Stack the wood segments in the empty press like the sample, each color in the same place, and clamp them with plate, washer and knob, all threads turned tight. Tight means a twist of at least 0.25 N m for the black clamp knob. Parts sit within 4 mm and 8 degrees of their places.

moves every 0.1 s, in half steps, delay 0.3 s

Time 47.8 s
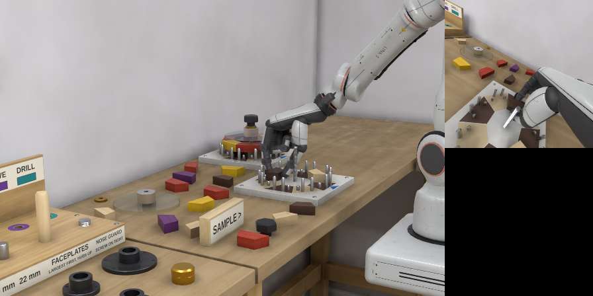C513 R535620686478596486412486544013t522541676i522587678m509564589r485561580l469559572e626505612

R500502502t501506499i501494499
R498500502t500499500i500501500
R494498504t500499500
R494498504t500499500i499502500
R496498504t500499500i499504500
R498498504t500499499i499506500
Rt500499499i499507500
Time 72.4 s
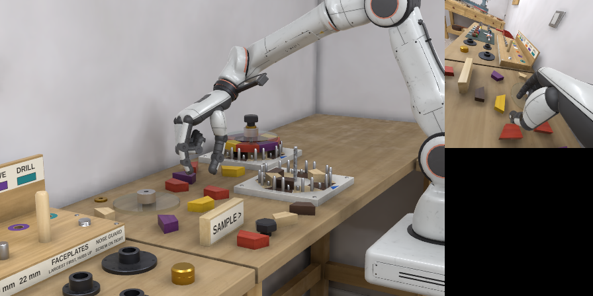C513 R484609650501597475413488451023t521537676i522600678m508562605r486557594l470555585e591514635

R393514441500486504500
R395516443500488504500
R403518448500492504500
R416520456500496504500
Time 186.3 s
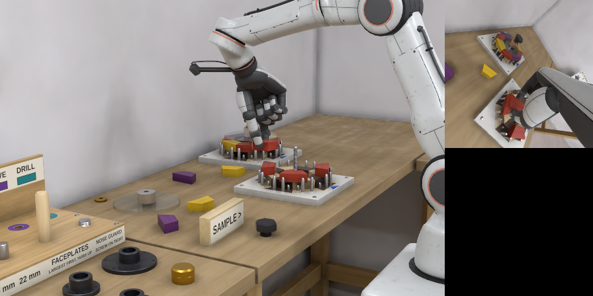C513 R527598682520597485535507593015t521542676i522592678m510563590r486560580l469559572e584514590

R543532522502490500500
R525524513
R508512504
hold
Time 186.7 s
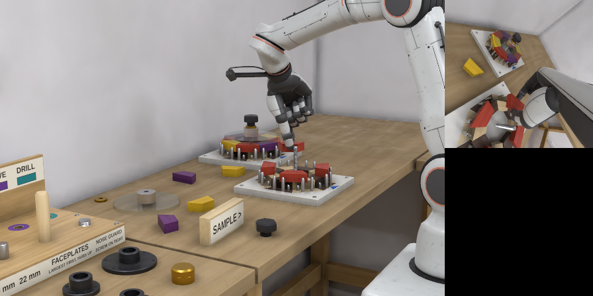C513 R545604693522597489518507598015t521542676i522592678m510564589r485561580l469559572e593511588

R500498498502500500500
hold
hold
R502504498
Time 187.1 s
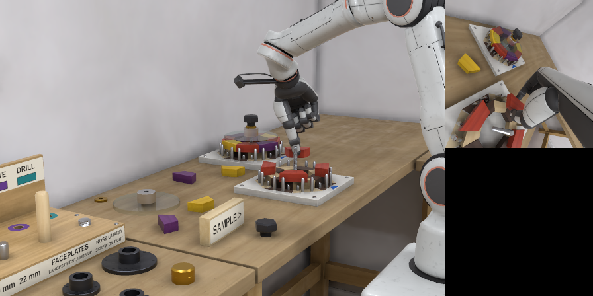C513 R548607695522597490516507598015t521542676i522592678m510564589r485561580l469559572e594511589

R502508498502500500500
R502510498
R500510498
R500508498
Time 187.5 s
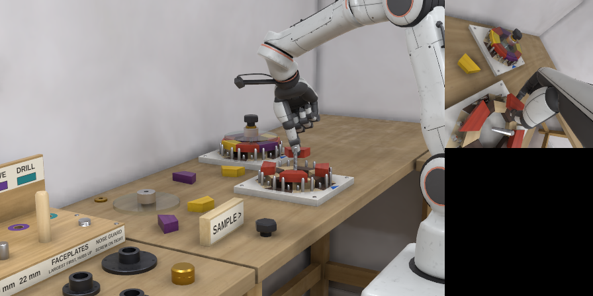C513 R548608695522597490516506599015t521542676i522592678m510564589r485561580l469559572e594511589

R502504498
R502500498
R500502496
R500504496
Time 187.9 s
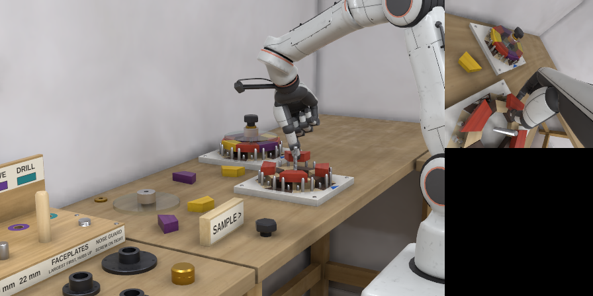C513 R548610695522597491516505599015t521542676i522592678m510564589r485561580l469559572e593511589

R502508498
R502510500
R502510500
R502510500
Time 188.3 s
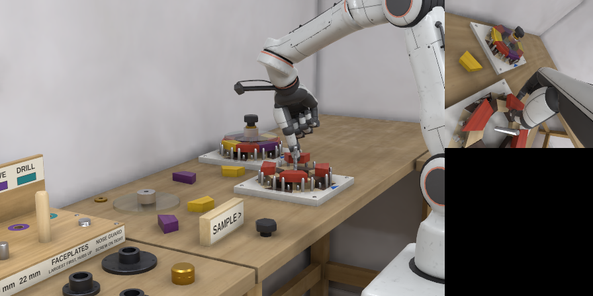C513 R548611694522597491516505599015t521542676i522592678m510564589r485561580l469559572e593511589

R502510500
R502506500
hold
hold
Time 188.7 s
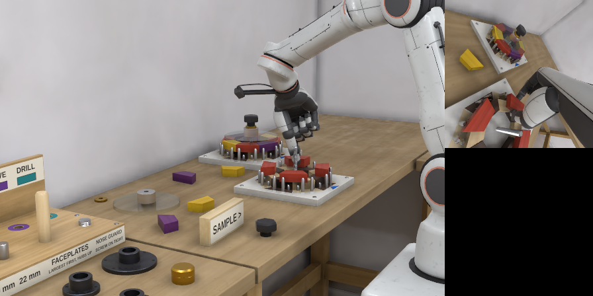C513 R548614694522597491516505599015t521542676i522592678m510564589r485561580l469559572e593511590

Rt502509498i501491498
R502500500t500503499i500497499
Rt500499500i500501500
R500498500t500499500i500502500
Rt500498500i500502500
R502496498t500498500i500502500
R502492498t500495500i500505500m500499503r500499502l500499502
